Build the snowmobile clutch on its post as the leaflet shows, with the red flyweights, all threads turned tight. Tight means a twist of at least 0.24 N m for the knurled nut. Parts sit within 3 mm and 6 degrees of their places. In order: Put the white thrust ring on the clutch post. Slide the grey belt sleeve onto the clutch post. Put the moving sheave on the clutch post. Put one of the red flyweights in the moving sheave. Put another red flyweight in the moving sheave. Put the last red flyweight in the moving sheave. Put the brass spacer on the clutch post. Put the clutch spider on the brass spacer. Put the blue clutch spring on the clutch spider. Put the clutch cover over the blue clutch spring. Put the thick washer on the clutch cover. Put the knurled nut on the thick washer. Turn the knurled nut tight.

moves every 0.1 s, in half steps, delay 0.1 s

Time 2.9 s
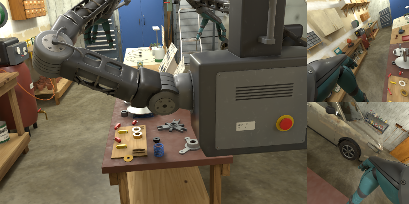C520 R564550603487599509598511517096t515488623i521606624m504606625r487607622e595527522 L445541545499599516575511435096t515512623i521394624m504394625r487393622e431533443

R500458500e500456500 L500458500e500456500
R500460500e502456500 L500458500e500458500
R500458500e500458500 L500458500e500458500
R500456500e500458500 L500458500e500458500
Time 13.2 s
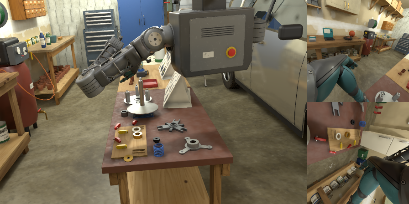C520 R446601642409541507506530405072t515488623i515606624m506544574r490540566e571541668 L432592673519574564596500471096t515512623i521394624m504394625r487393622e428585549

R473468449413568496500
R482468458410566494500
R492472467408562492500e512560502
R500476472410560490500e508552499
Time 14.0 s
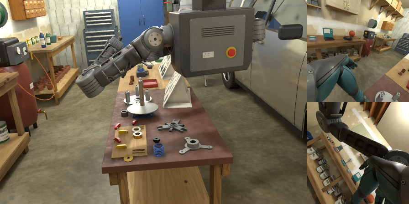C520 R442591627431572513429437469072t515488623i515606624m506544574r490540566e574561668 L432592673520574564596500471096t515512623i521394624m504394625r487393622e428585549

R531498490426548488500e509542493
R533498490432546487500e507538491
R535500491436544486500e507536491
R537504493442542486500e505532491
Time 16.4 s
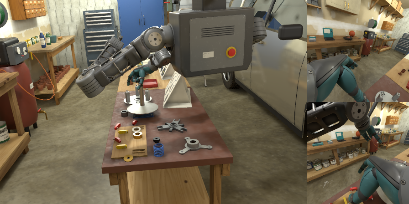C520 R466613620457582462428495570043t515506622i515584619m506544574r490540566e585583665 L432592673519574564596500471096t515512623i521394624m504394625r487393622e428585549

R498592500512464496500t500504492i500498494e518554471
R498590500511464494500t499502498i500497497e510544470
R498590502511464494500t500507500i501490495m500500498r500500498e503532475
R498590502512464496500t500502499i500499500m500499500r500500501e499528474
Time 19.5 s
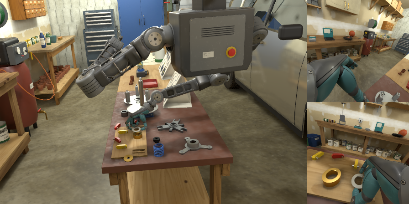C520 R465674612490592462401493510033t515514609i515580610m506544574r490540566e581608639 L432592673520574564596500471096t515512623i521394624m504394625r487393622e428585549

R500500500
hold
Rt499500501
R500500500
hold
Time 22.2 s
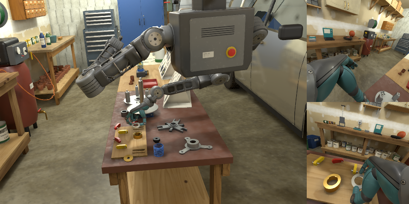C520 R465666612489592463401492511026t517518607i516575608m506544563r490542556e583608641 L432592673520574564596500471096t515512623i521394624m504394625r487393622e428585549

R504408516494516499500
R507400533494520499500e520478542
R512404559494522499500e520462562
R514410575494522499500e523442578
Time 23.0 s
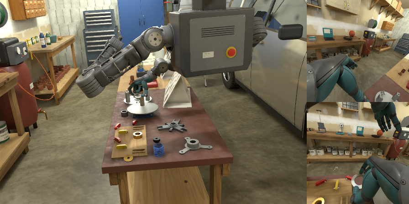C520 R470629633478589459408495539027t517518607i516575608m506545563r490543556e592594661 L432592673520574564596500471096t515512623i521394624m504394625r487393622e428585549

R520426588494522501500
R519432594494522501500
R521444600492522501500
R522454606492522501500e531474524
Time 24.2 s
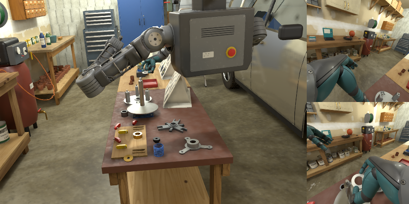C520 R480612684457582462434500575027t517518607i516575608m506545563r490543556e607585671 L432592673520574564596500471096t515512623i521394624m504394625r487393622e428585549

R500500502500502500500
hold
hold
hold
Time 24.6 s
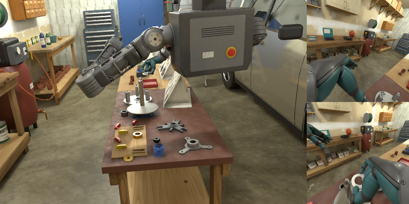C520 R480613684457582463434500575027t517518607i516575608m506545563r490543556e607586670 L432592673520574564596500471096t515512623i521394624m504394625r487393622e428585549

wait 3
R482500484
R463502469
R454506460
R463514467498500498500
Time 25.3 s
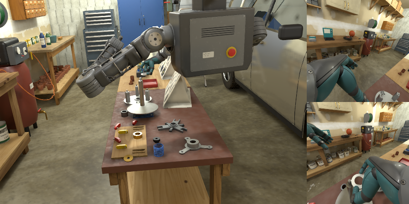C520 R477613681457582463434500575027t517518607i516575608m506545563r490543556e604587669 L432592673520574564596500471096t515512623i521394624m504394625r487393622e428585549

R479526481
R491534493500500500500t499505498i501494499r500501500
R500532498
R500526500
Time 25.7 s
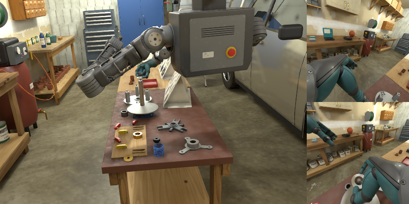C520 R472617677457582462434501575027t517519607i516575608m506545563r490543556e599589667 L432592673519574564596500471096t515512623i521394624m504394625r487393622e428585549

R500524502e502502498
R500524500
R502530500
R502540498
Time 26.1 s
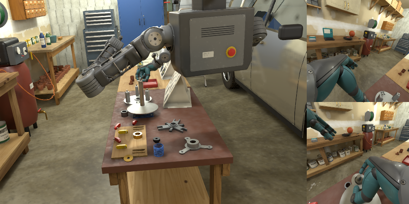C520 R472622677457582462434500575026t516520606i517576608m506545563r490544556e600590666 L432592673519574564596500471096t515512623i521394624m504394625r487393622e428585549

R502552500
R502562500
R502568500
R502570498
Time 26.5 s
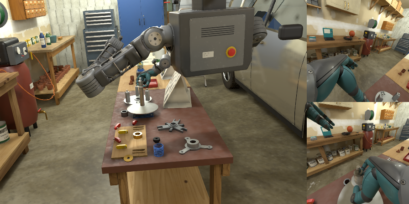C520 R472632677457582462434501575026t516520606i517576608m506545563r490544556e599594663 L432592673519574564596500471096t515512623i521394624m504394625r487393622e428585549

R502570500
R502570500e492514487
R502568500
R502566500
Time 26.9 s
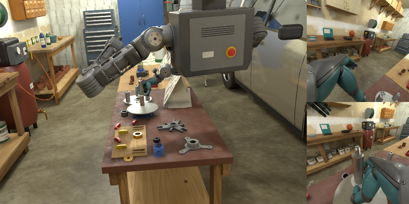C520 R472647677457582462434501575025t516520606i517576608m506545563r490544556e598597660 L432592673519574564596500471096t515512623i521394624m504394625r487393622e428585549

R502558498
R502546498
R502534500
R502524498
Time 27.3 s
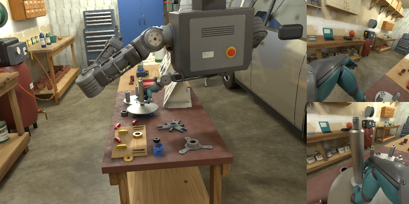C520 R472658677457582462434500575025t516520606i517576608m506545563r490544556e596600657 L432592673519574564596500471096t515512623i521394624m504394625r487393622e428585549

hold
Rt500502500
R502502500
hold
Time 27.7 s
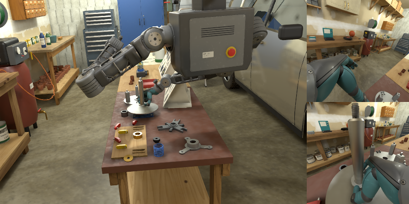C520 R472661677457582462434500575025t516520606i517576608m506545563r490544556e595601656 L432592673519574564596500471096t515512623i521394624m504394625r487393622e428585549

hold
Rt500503499
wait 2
Ri501493498 Lm500501500
Li498500500m500515500r500508501
Li496500500m500547485r500538496
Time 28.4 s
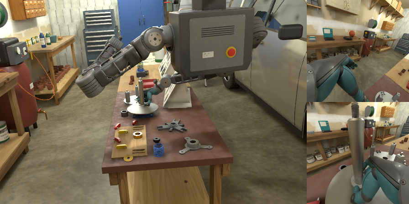C520 R472661677457582462434500575026t516520606i517576608m506545563r490544556e595601656 L432592673519574564596500471096t515512623i521394624m504394625r487393622e428585549

Li495500500m501554465r502562471
Lm502539454r503551451
Li498500500m502516466r503524456
Lr501504475
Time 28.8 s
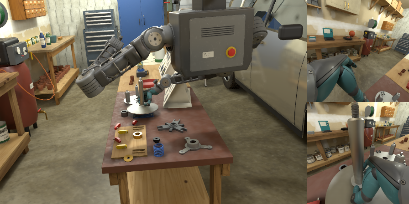C520 R472661677457582462434500575026t516520606i517576608m506545563r490544556e595601656 L432592673519574564596500471073t515512623i516396624m505452590r489456592e428585549

Lr500500491
Lm500500499r500500496
Rt500501500i500497499 L500514498500506500500t500489501i500511501r500500498
R502500498t500499500i500499500 L500540498500516500500i500511502
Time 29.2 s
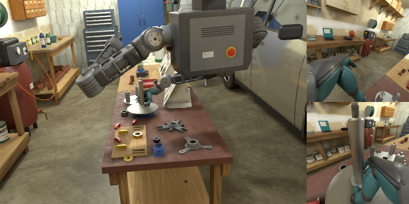C520 R472661677457582462434500575026t516520606i517576608m506545563r490544556e595601656 L432592673519574564596500471072t515512623i515394624m506457575r490460567e428585549

R502498498t499498500i500502500 L497566496500526498500t500486501i500514501
Rt499495503i499504502 L496584497502532498500t500488500i500512500e520506457
Rt499495504i499505503 L494592497502536498500t500495500i500504500e513496460
Rm500499502r500499502 L496594497502536500500t501480499i501517499m500500497r500499498e500482472
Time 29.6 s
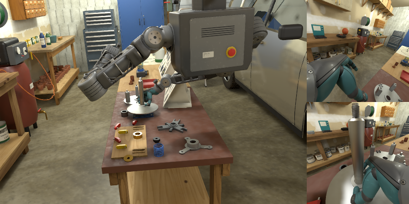C520 R472661676457582462434501575029t515517607i516578609m506545563r490544556e595601656 L432604672530574560590499456047t515496625i515412626m506457575r490460566e431587543

Rt500498501m500499506r500498506 L496592499502538500500t500495500i500505500m500500499r500499500
Rm500499507r500497507 L498592500502538498500t501479497i501521497m500500498r500500498
Ri500499500m500500506r500498506 L496584501502534498500t499506500i499494500m500500502r500501501
Rm500500505r500499504 L496570501502528498500
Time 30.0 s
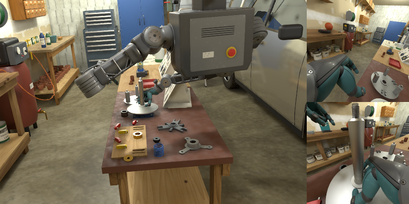C520 R472661676457582462434501575034t515513610i516581611m506543569r490541561e595601656 L432623672546573550574499433026t516482624i516425625m506457573r490459565e428580540

Rm500500503 L498558500502524500500
R500496500m500500503 L494552499502520500500t500504500e469448542
R500484500 L490550497500518500500e490492528
R500474500 L492548497500516500500e515548506
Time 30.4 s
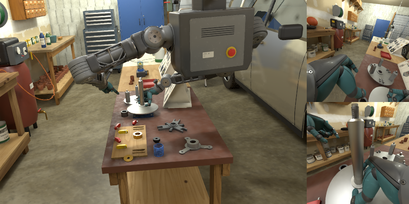C520 R472661677457582462434501575034t515513610i516581611m506543573r490540565e595601656 L432636671555572542561500421038t515489624i515417625m506457575r490460566e421568548

R500470498 L498548498500518500500e530580498
R500466498500502500500 L500552498500520500500e541592503
R498444498500508500500 L496566499500526500500e553604517
R498418498498514500500 L498578498500530498500
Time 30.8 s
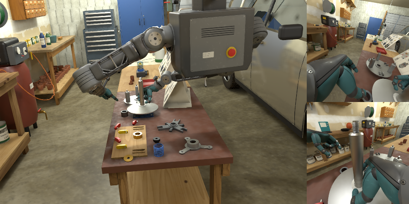C520 R472655677457582462435501576034t515513610i516581611m506543575r490540565e597600658 L431646671561572535550499414038t515489624i515417625m506457575r490460566e426581549

R500398498498520502500m500501500 L502570498502528498500
R504390499498524502500m500501499e513492510 L500548500502520500500
R517392510498528502500m500500499e520490513 L498524498500510502500
R537400523500530502500e528492516
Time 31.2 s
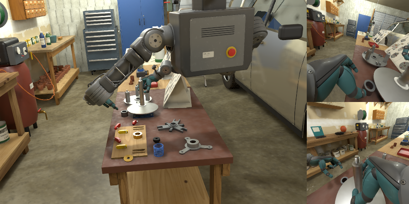C520 R472636677451581467445501584034t515513610i516581611m506544574r490540565e600599659 L431659670567570524533500406038t515489624i515417625m506457575r490460566e435597556

R562424538500528502500r500500501e546498514 L500502500
R577446550498528502500e560498512 L500500500500500500500
R589464559498526500500m500500501
R593472560500524500500
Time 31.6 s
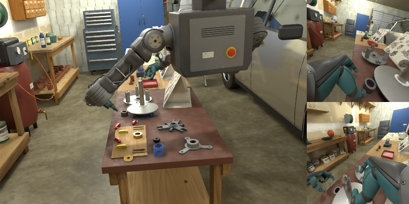C520 R483619684444580478464500593034t515513610i516581611m506544574r490540566e609598662 L431660670567571523532500405038t515489624i515417625m506457575r490460566e435598557

R593476560500524502500
R593476560500524502500
R593476562498524502500e569488501
R593476562498524502500e567484501
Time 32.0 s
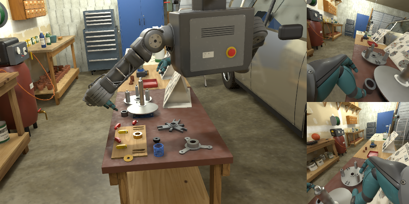C520 R502613697440579488481500598034t515513610i516581611m506544574r490540566e624598662 L431660670567570523532500405038t515489624i515417625m506457575r490460566e435598557

R593474562500526502500e564484497
R593476558500526502500e562486494
R596478554500524502500
R601480547500524500500
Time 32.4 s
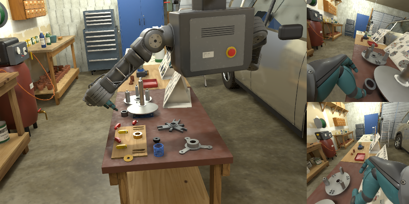C520 R522608710438578499499500600034t515513610i516581611m506544575r490540566e637595661 L431660670567571523532500405038t515489624i515417625m506457575r490460566e435598557

R605482534500526500500
R608484524500526502500e575480474
R611490515500524502500e580476467
R612490509500524502500e582472461
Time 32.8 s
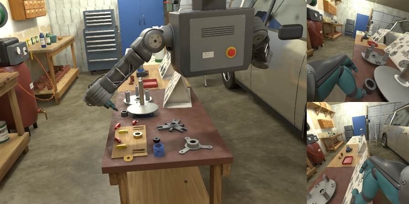C520 R543604718438578510517500599034t515513610i516581611m506544575r490540566e652592657 L431660670567571523532500405038t515489624i515417625m506457575r490460566e435598557

R612492505500524502500e579470457
R611492503502526502500e579462455
R614492505502526500500
R614490505500524500500
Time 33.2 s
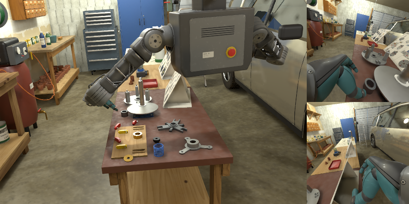C520 R566603720439576522534500594034t515513610i516581611m506544575r490540566e669586648 L431660670567571523532500405038t515489624i515417625m506457575r490460566e435598557

R614492505500524502500
R612492505500524502500
R611492503500524502500
R612490505500524502500
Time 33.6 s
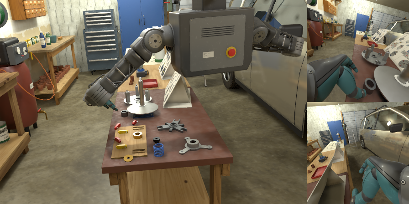C520 R590601721443576532549500587034t515513610i516581611m506544575r490540566e684573637 L431660670567571523532500405038t515489624i515417625m506457575r490460566e435598557

R614490505500524502500
R607490504500524500500
R585492503500520500500
R559496502500514500500
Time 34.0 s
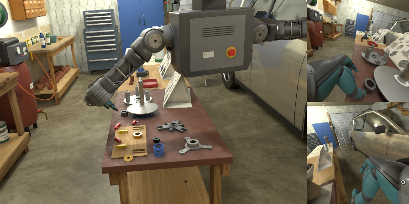C520 R613599722449575542564500577034t515513610i516581611m506544575r490540566e693548628 L431660670567570523532500405038t515489624i515417625m506457575r490460566e435598557

R533498502
R512500500500502500500
hold
hold
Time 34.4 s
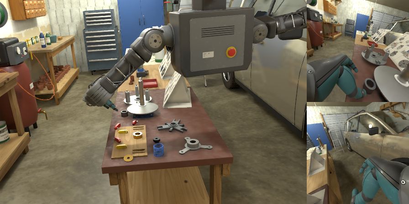C520 R621598723451575545568500573034t515513610i516581611m506544575r490540566e693537625 L431660670567570523532500405038t515489624i515417625m506457575r490460566e435598557

L515512506
L534524512
L545532516
L544532514
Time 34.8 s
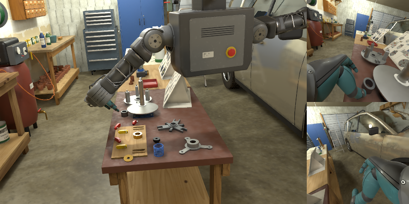C520 R621598723451575545568500573034t515513610i516581611m506544575r490540566e693537626 L434663671567571523532500405038t515489624i515417625m506457575r490460566e436600557

L538532513498500500500
L532530512
L521526509
L510522503
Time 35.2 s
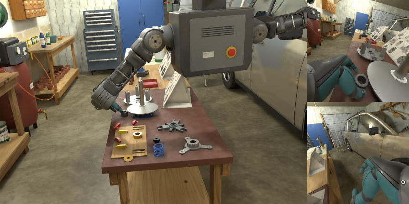C520 R621598723451575545568500573034t515513610i516581611m506544575r490540566e693537626 L442669674567571522532499405038t515489624i515417625m506457575r490460566e440603560

L504512499
hold
hold
L498500500t500494500i500505500
L498500500502500502500
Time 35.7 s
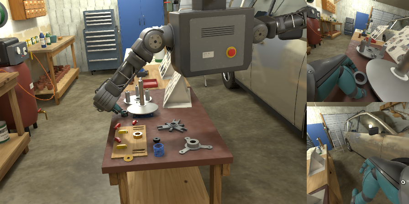C520 R621598723451575545568500573034t515513610i516581611m506544575r490540566e693537626 L444672675567571522532499405038t515489624i515417625m506457575r490460566e441605561

Lt500495500i500505500
Lt500496500i500505500
Li500505500
L500500502t500501500i500505500
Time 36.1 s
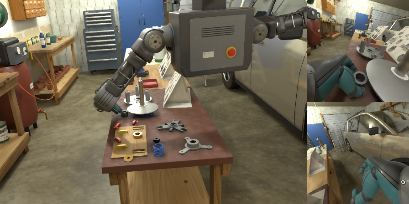C520 R621598723451575545568500573034t515513610i516581611m506544575r490540566e693537626 L444672675567571523532501405029t515484624i515423625m506457575r490460566e441605561

Lt500502500i500505500
Li500506500
Lt500496500i500503500
Lt501487499i501510498m500500498r500499498
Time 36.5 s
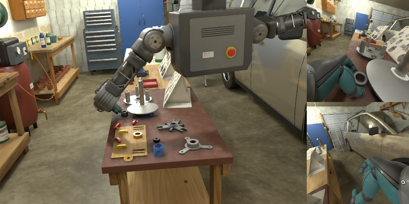C520 R621598723451575545568500573034t515513610i516581611m506544575r490540566e693537626 L444672675567571523532501405028t515485624i515428626m506457575r490460566e441605561

Lt501480496i502518495m500500497r500500497
Lt502478495i503521493m500500497r500500497
Lt501477495i503523493m500500497r500500497
Lm500500497r500500497
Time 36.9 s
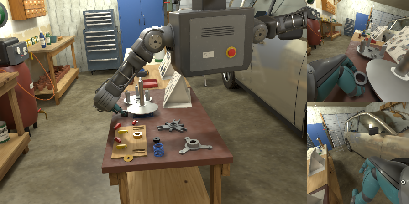C520 R621598723451575545568500573034t515513610i516581611m506544575r490540566e693537626 L444672675567571523532501405024t515482624i515430625m506457572r490460563e441605561

L494496499m500500497r500500497
L479490497m500500497r500500497
L473476498
L480458499t503477495i504522494m500500497r500499498
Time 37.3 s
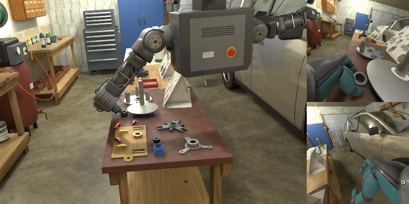C520 R621598723451575545568500573034t515513610i516581611m506544575r490540566e693537626 L442671675567571523532501405024t514482624i514430625m506456568r490460559e441605561

L490438501e468464484
L496420501m500500497r500499498
L502404502
L516396502
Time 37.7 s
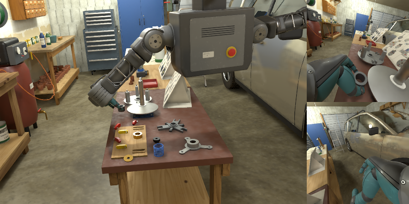C520 R621598723451575545568500573034t515513610i516581611m506544575r490540566e693537626 L440662674567571523532501405024t514482624i516430625m507456565r490459557e435598558

L533394504500502500500t504477495m500499499r500498499
L547396504
L553398503498502500500e458420489
L557400502e461416495
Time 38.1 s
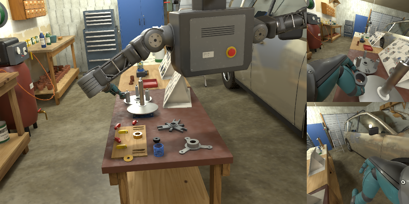C520 R621598723451575545568500573034t515513610i516581611m506544575r490540566e693537626 L445639675566572522531500405025t514482624i516430625m506456563r490457555e427585553

L555400503
L555400503500500500500
L549410502498500500500
L538430501
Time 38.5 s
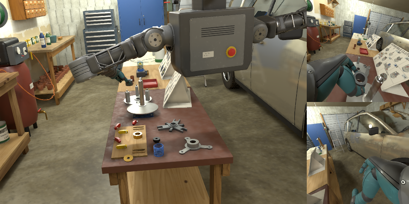C520 R621598723451575545568500573034t515513610i516581611m506544575r490540566e693537626 L456619675566572521531500405025t514482624i516430625m506455563r490457555e420568553

L524456501
L512478502
hold
hold
